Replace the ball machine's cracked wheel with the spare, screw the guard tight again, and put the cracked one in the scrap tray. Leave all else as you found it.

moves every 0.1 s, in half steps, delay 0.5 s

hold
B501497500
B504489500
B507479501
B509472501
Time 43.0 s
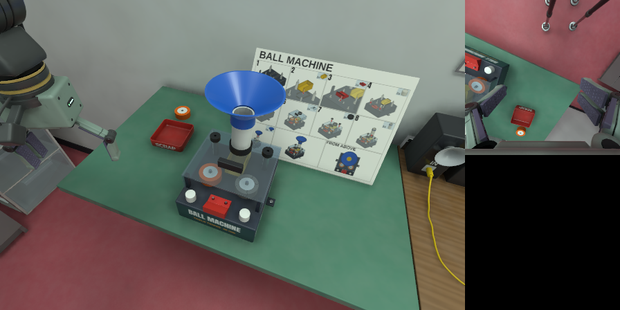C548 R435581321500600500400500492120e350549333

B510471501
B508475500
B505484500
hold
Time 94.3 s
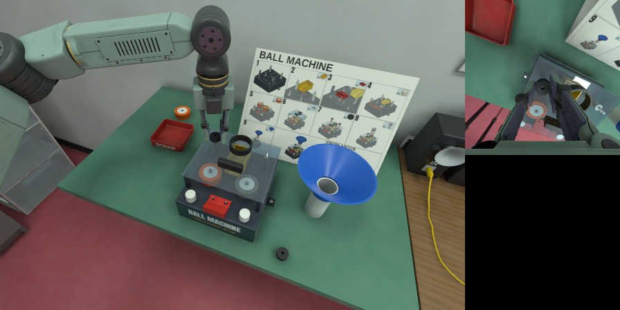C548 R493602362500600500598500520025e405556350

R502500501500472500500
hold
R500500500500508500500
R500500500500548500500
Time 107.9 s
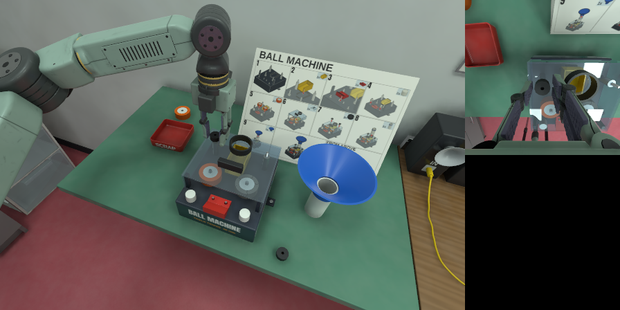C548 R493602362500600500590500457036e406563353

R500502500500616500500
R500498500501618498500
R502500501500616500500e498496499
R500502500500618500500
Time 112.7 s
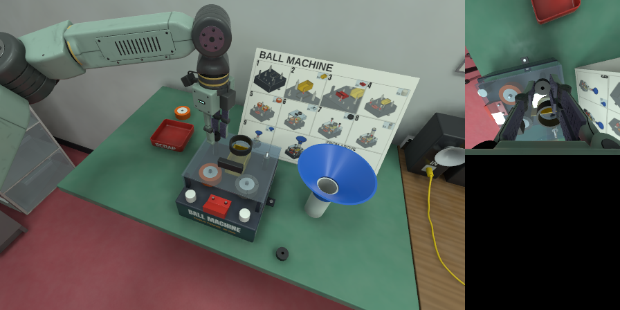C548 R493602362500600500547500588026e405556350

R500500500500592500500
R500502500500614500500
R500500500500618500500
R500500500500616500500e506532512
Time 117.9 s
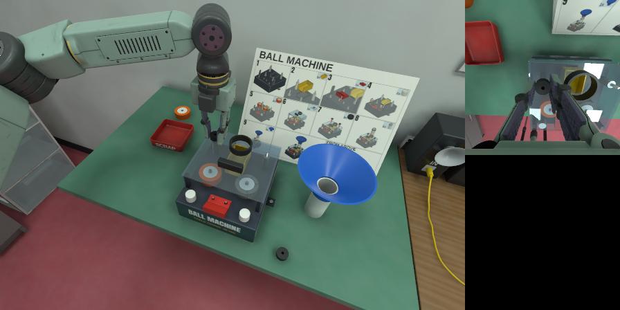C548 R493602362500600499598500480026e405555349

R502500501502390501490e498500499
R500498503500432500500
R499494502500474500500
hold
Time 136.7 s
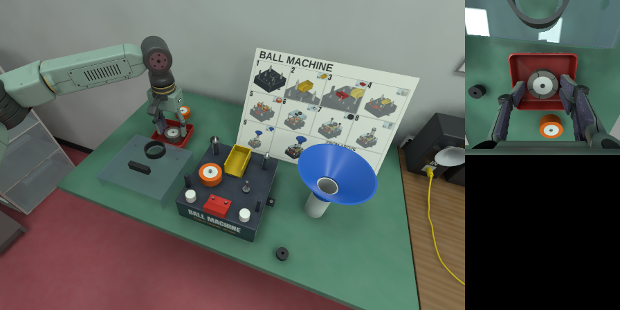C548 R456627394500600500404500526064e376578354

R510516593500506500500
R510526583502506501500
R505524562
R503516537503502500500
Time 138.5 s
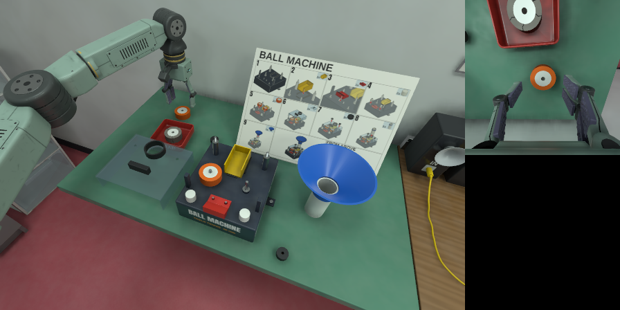C548 R459623425500600500406500534074e402577357

R500504500
R500502500500500500460
R500500500500500500460
R500500500500500500460
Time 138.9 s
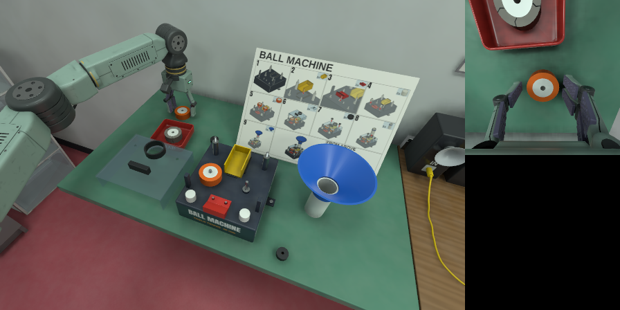C548 R459632425500600500406500534074e400581357

R500500500500500500460
R500500500500500500460
R500500500500500500490
R498500499500500500490
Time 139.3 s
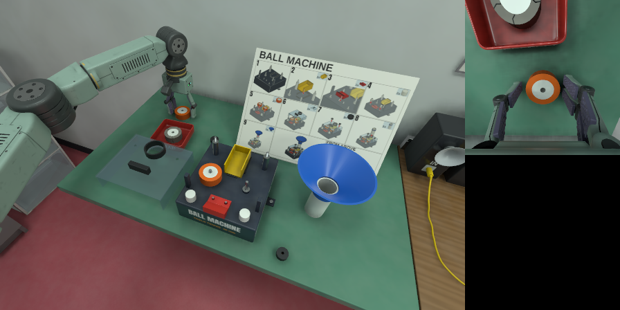C548 R459634425500600500406500534071e399582357

R498500499500500500490
R499500502
hold
hold
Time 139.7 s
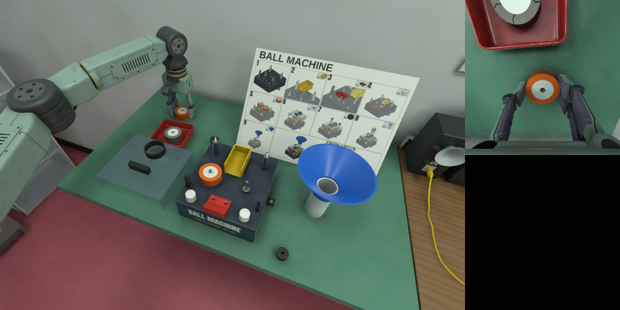C548 R459634425500600500406500534055e399582357

hold
hold
hold
R501482498
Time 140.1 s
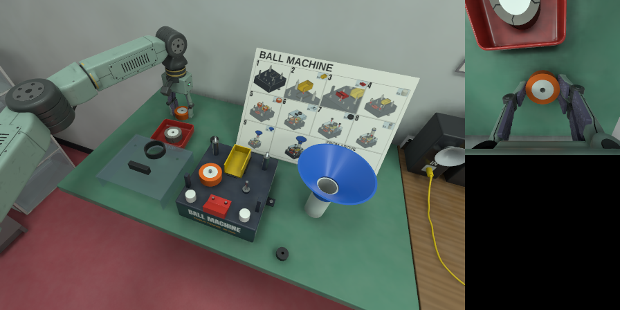C548 R459634425500600500406500534054e399582357

R503462495
R515440479
R529428459
R542428441
R547434430
R549440424
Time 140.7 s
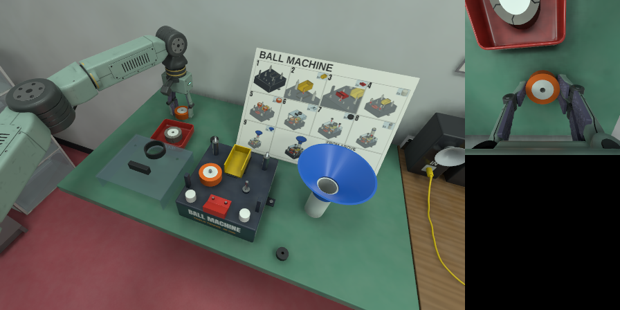C548 R459632425500600500406500534054e399581357

R551444421
R554446418
R553448415
R553454415
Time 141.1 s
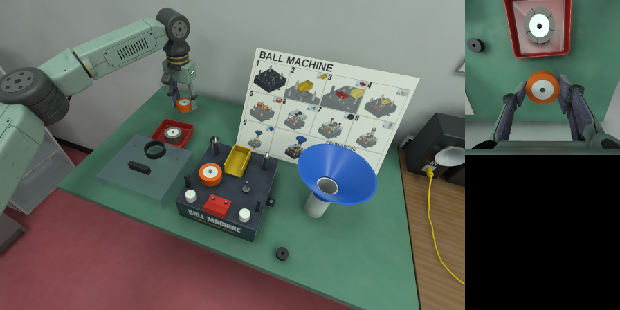C548 R464618417500600500406500534054e399574356

R554458414
R551464411
R551468408
R552478407
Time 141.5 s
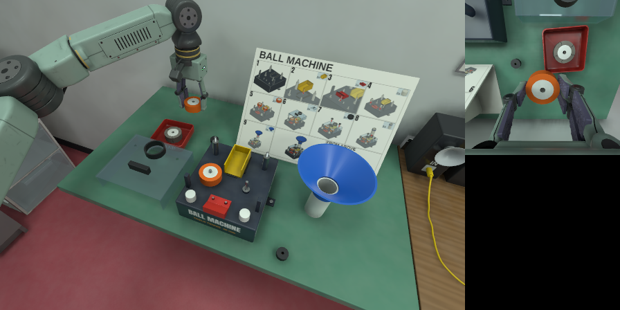C548 R475606400500600501406500534054e401567354

R553488405
R551498404
R551508404
R550520406
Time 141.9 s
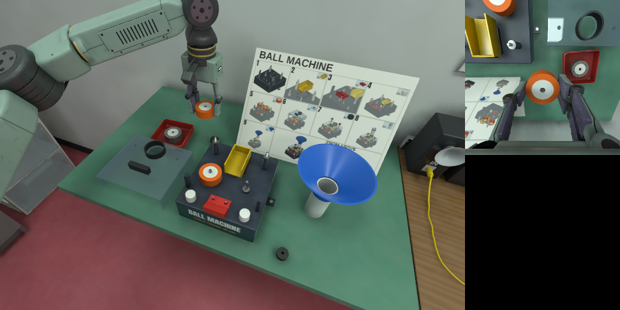C548 R487597381500600500406500534054e405561352

R547530410
R544536414
R540534423
R530526445
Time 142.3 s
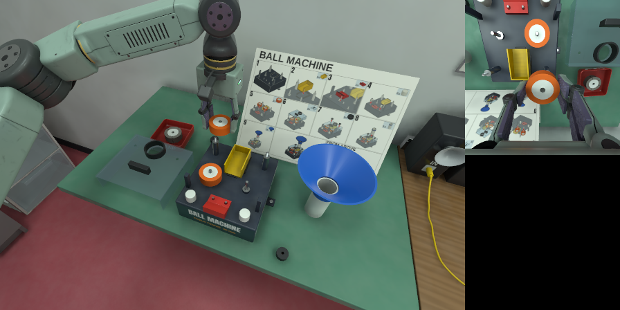C548 R498594361500600500406500534054e412558350

R519518467
R509508484
R503504492
R502500497
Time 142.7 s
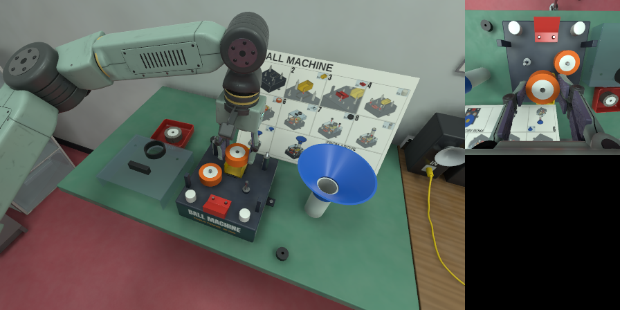C548 R508600341500600500406500534054e421559348

hold
hold
hold
hold
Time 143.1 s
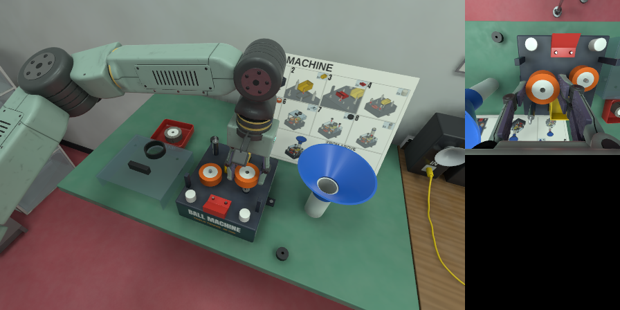C548 R513604333500600500406500534054e425560347

R499502502
R499506502
R500510500
R500512500
R500512500
R500510500
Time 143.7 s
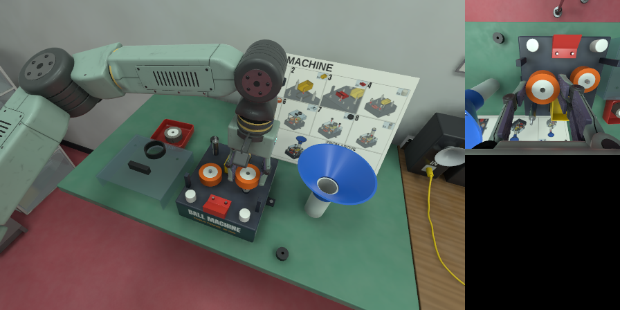C548 R513604332500600500406500534054e426560347

R500510500
R500510500
R499512502
R500512500
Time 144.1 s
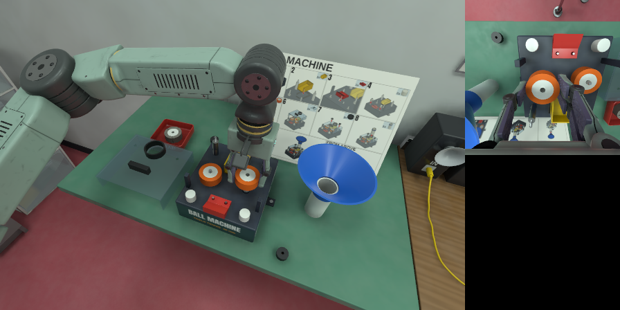C548 R513606332500600500406500534054e425561348

R500510500
R500510500
R500510500
R500510500
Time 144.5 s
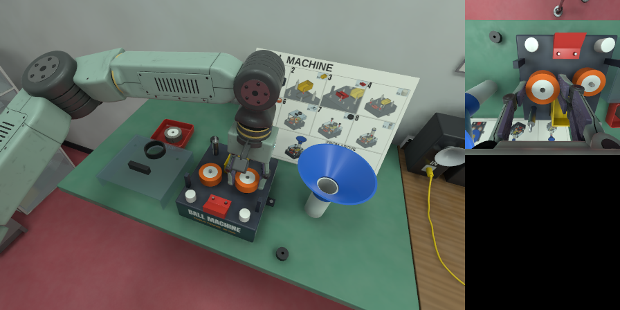C548 R513608332500600500406500534054e425562348

R500510500
R500510500
R500508500
R500506500
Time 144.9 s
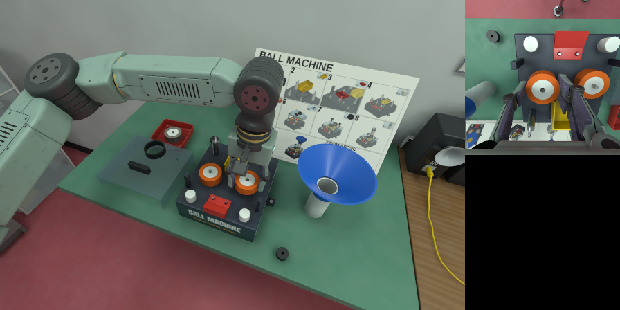C548 R513610333500600500406500534054e425563349

R500506500
R500506500
hold
hold
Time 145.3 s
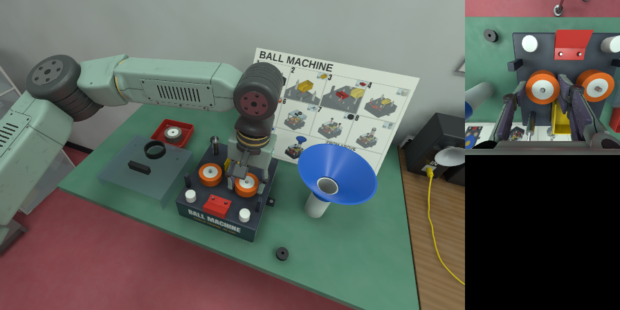C548 R513613333500600500406500534054e425564349

R500502500500500500516
hold
hold
hold
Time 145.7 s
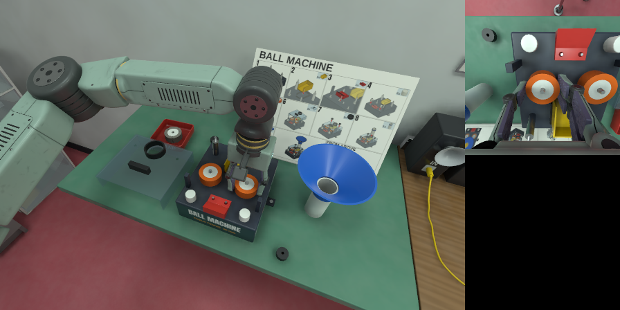C548 R513614333500600500406500534054e425565349

hold
hold
R500496500
R500482500
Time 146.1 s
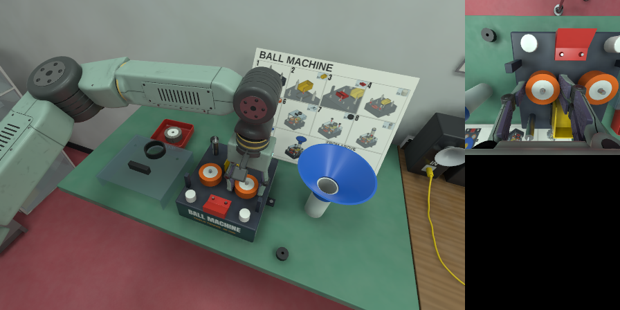C548 R513614333500600500406500534061e425565349

R497464500500498500500
R489450502500488500500
R477444505500474500470
R451444514500458500500
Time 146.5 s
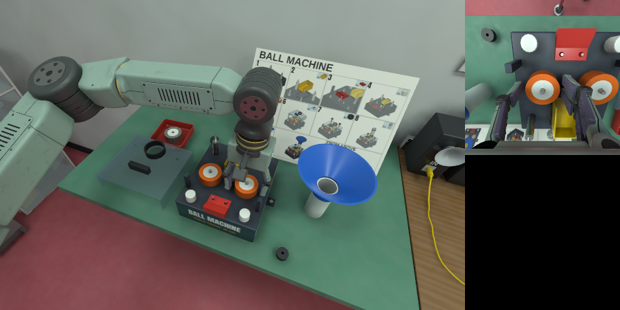C548 R513614333500600500406500534070e425565349

R422446520500444500500
R402462523500438500500
R399484524499438502500e399488507
R395502526499438502500e400510510
